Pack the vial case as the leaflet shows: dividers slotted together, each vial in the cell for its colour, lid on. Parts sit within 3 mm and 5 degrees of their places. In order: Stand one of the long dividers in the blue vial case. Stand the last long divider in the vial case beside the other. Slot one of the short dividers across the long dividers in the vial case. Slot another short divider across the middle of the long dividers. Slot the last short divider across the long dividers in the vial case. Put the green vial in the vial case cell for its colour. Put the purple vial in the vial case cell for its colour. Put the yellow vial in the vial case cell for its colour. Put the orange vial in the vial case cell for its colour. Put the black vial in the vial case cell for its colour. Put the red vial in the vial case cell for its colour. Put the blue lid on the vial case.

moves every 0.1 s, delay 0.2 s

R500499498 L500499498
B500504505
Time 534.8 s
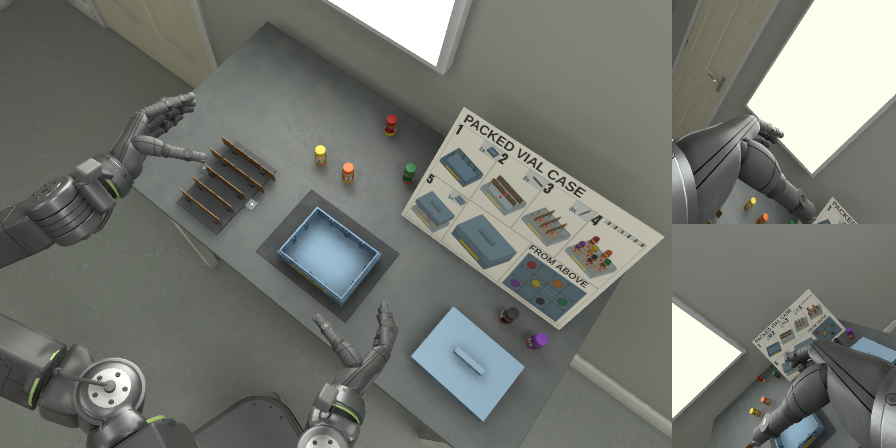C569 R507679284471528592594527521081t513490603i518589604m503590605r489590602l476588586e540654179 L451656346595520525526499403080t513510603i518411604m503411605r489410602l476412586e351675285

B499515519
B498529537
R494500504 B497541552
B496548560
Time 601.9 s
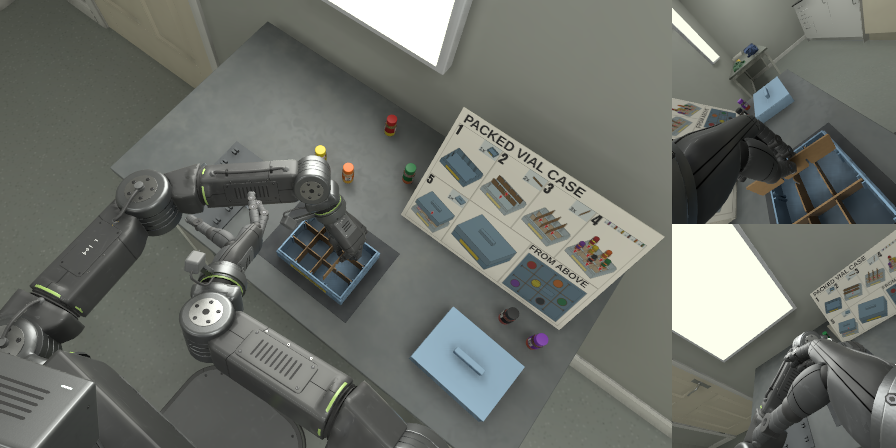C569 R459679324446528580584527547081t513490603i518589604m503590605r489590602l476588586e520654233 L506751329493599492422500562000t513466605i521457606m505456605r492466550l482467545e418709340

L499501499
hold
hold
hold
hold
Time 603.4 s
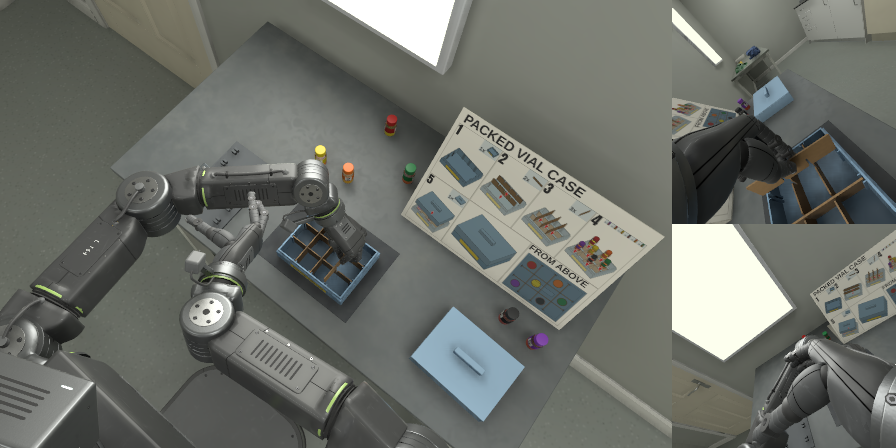C569 R459679324446528579584527547081t513490603i518589604m503590605r489590602l476588586e520654233 L506753329497599490421504562000t513466605i521457606m505456605r492466550l482467545e417711340

L498505497
L498505497
L498506498
L499506499499500501500
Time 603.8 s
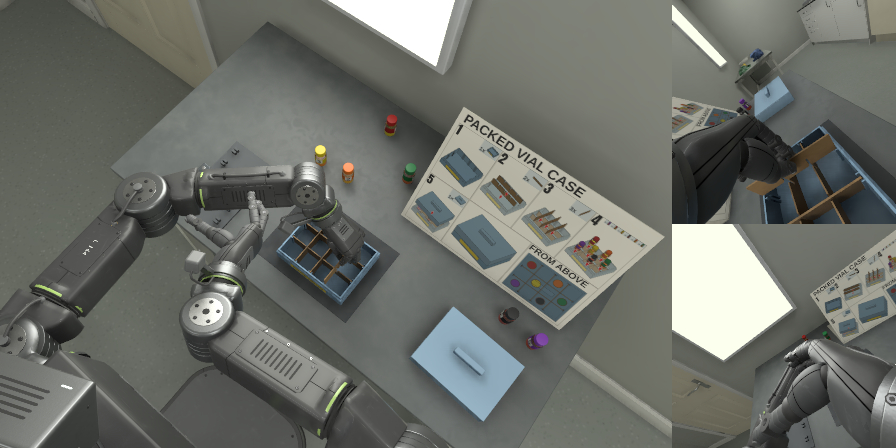C569 R459679324446528579584527547081t513490603i518589604m503590605r489590602l476588586e520654233 L505756329499599489421506561000t513466605i521457606m505456605r492466550l482467545e416713340

L500507500498500501500
L500506500497500502500
L500506501497500502500
L500506501498500502500
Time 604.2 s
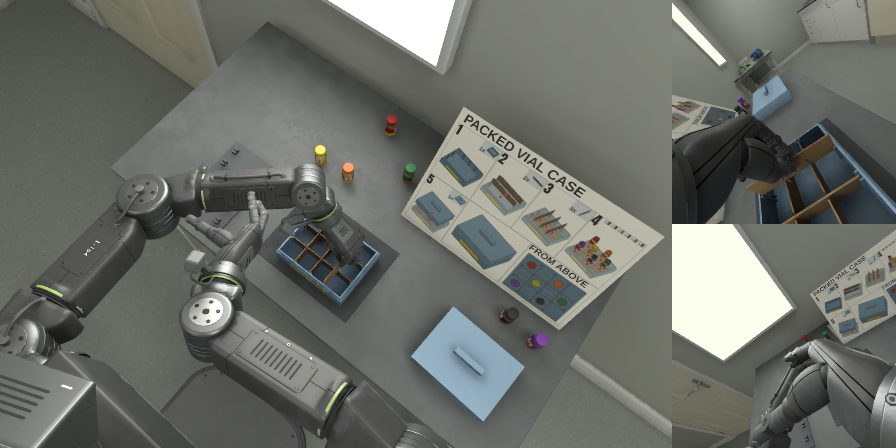C569 R459679324446528579584527547081t513490603i518589604m503590605r489590602l476588586e520654233 L505758329498599488421506561000t513466605i521457606m505456605r492466550l482467545e416714340

L500507501
L500507500499500501500
L500507499
L499507499
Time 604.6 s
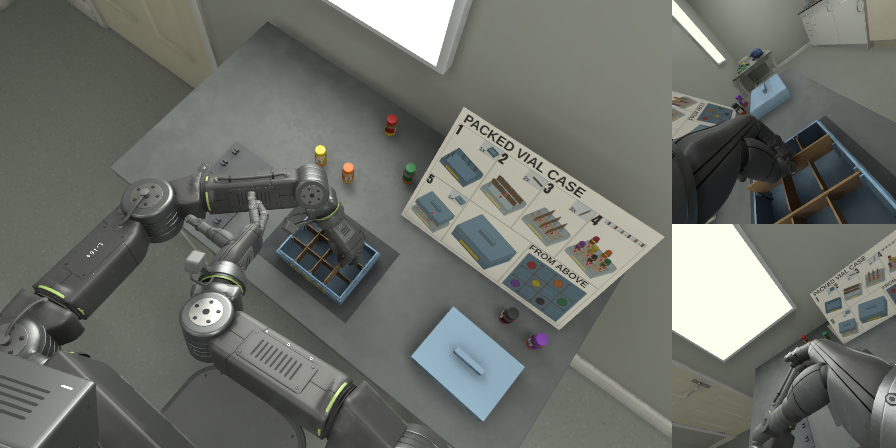C569 R459679324446528579584527547081t513490603i518589604m503590605r489590602l476588586e520654233 L505760329496599485421506561000t513466605i521457606m505456605r492466550l482467545e417715339

L499507499
L499507499
L499506500
L499506500
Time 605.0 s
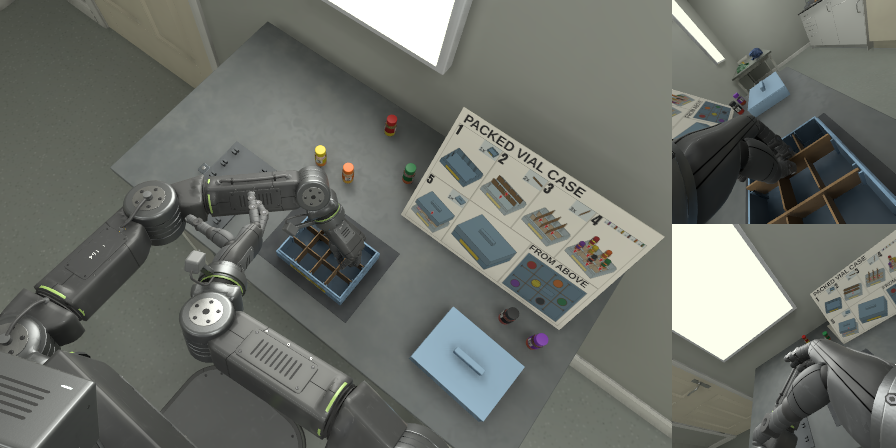C569 R459679324446528579584527547081t513490603i518589604m503590605r489590602l476588586e520654233 L506763329495599484421506561000t513466605i521457606m505456605r492466550l482467545e418717338

L499505499
L499503499
hold
hold
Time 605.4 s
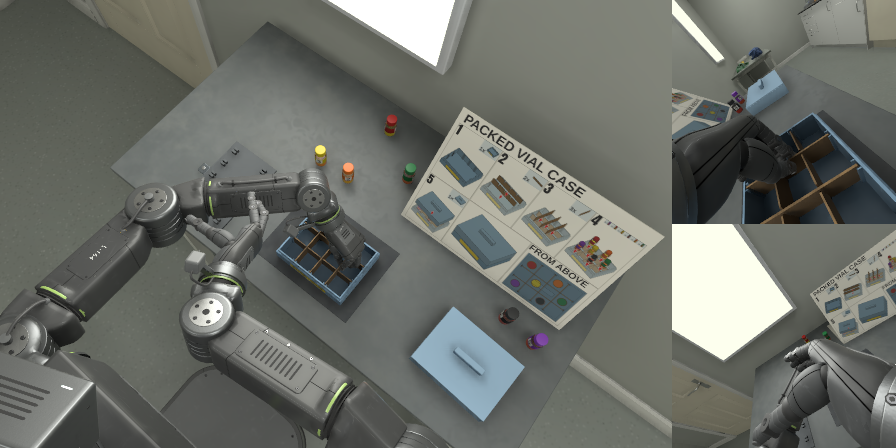C569 R459679324446528579584527547081t513490603i518589604m503590605r489590602l476588586e520654233 L506765329495599485421506561000t513466605i521457606m505456605r492466550l482467545e418718337

L499500499500499500500t501491497i499505498m500504498
L499500500500498500500t500498500i500501500m500501500
L499500500500497500500t500501500i500499500m500499500
L499498499t500501500i500499500m500498500
L499490499500500500500t500502499i500498500m500498499
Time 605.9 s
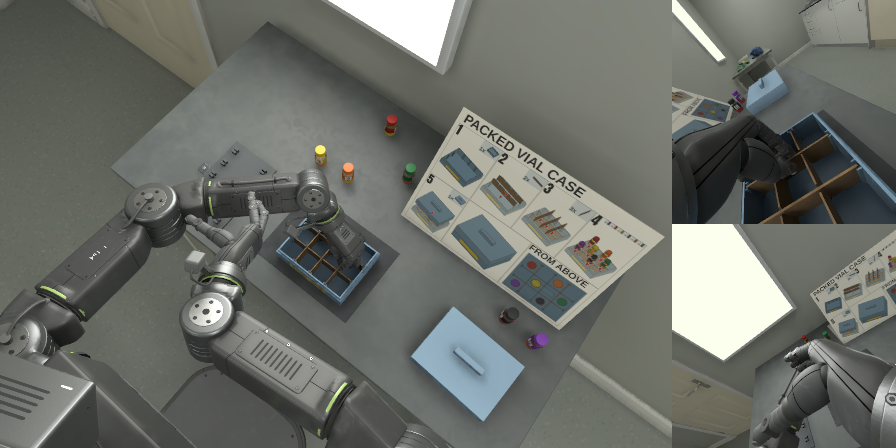C569 R459679324446528579584527547081t513490603i518589604m503590605r489590602l476588586e520654233 L506765329496599484420506560000t513467605i521456606m506456606r492466550l482467545e418718337

L498480500500502500500t500502499i499497500m500498499
L495471503499500500500t500506500i499491500m500494500r500500501l500500501e497483506
L489467506498495501500t500508500i499490499m500492500r500500503l500500503e489481511
L482471512496488503500t500506500i500493499e479484514
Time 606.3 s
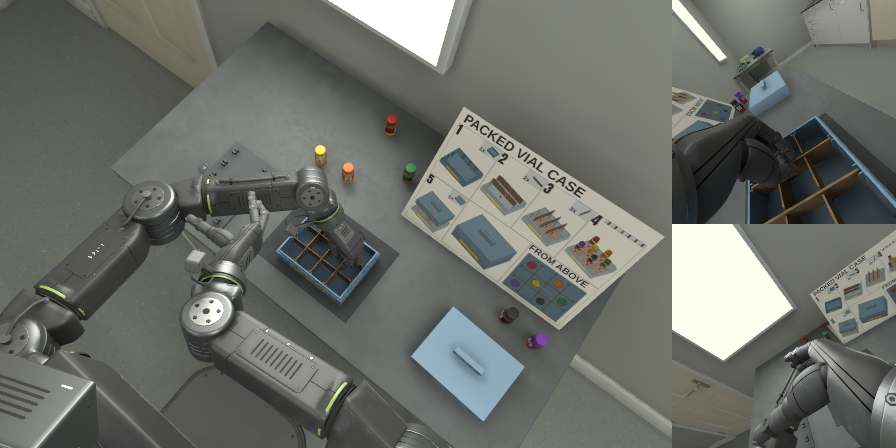C569 R459679324446528579584528547081t513490603i518589604m503590605r489590602l476588586e520654233 L505762329496599484420506559003t513469604i520454606m506453605r492466550l482467545e418717338

L475478517494483504500r500500503l500501502
L471486521493479504500r500500503l500500501
L469491522492478504500r500500502l500500501
L468493522492478504500l500500502
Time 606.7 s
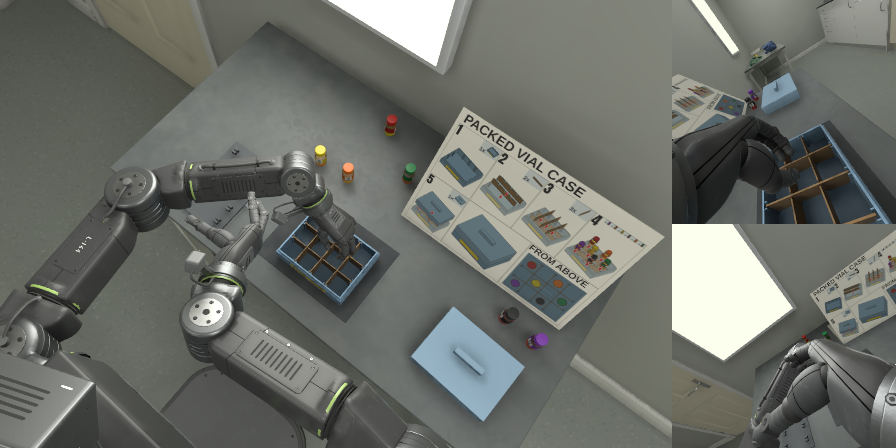C569 R459679324446528579584527547081t513490603i518589604m503590605r489590602l476588586e520654233 L500753334495598479412506548018t513476604i520445605m506446605r492467553l482467548e411712342

L468494522491478503500r500500501
L468494522491478503500
L467494523491478502500
L467494523491477502500
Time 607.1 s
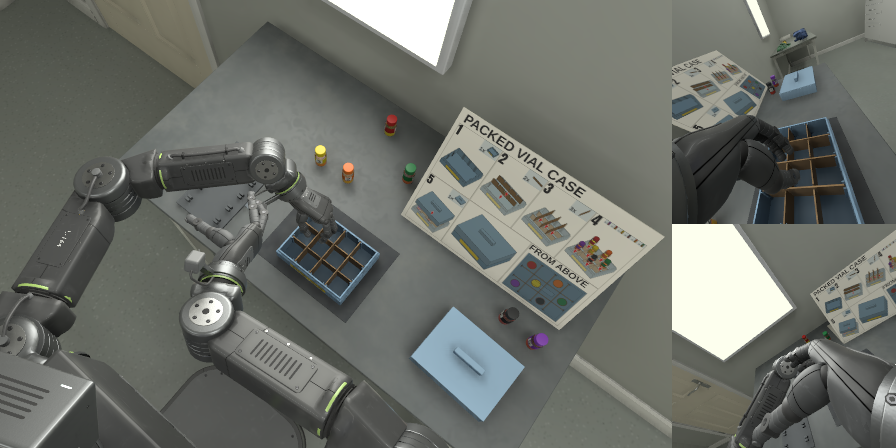C569 R458679324446528579584527547081t513490603i518589604m503590605r489590602l476588586e520654233 L490750341498595469403505523018t513476604i520445605m506446605r492467555l482468550e397711347

L467494522491477501500e459495503
L468495522491478500500
L468494522491478500500
L467494522491478499500
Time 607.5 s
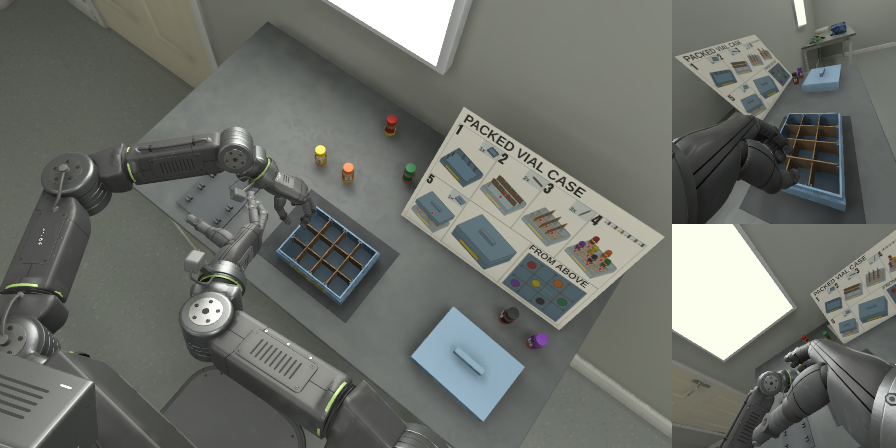C569 R458679324446528579584527547081t513490603i518589604m503590605r489590602l476588586e520654233 L479749349505591460400504497018t513476604i520445605m506446605r492467555l482468550e383711349

L467494522491478499500
L467495521491478498500
L467494521492478498500
L467494521492478497500
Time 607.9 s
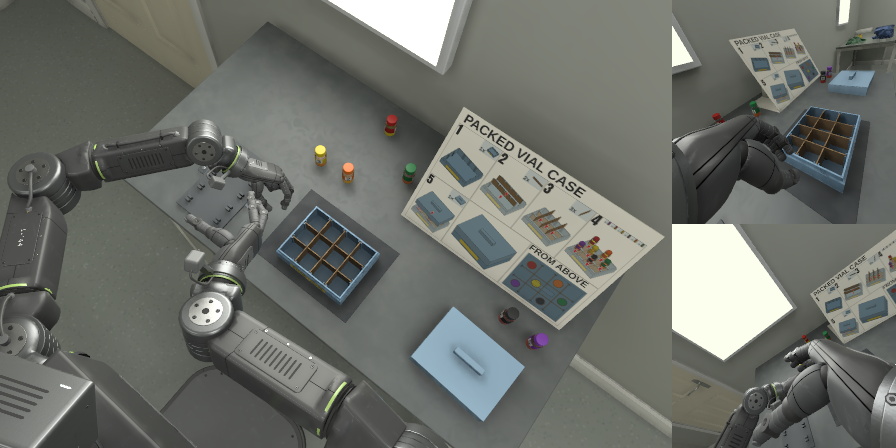C569 R458679324446528579584527547081t513490603i518589604m503590605r489590602l476588586e520654233 L469747357517587453404504471018t513476604i520445605m506446605r492467555l482468550e369710348

L467495521492478496500
L467495521492477496500e465493488
L467495521493477495500e466490487
L467494520493478495500e468492486
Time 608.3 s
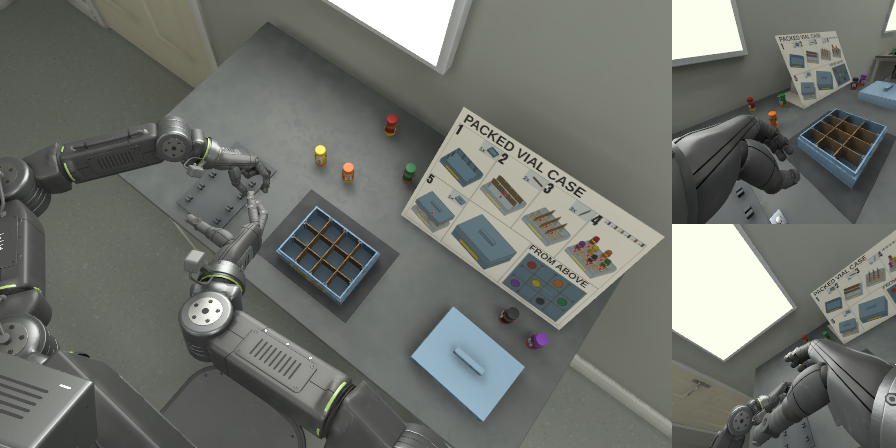C569 R458679324446528579584527547081t513490603i518589604m503590605r489590602l476588586e520654233 L458745364533581452415503447018t513476604i520445605m506446605r492467555l482468550e356709345

L467494520493478494500e469493485
L468495519493478494500
L468495520494478494500
L468494520495478493500
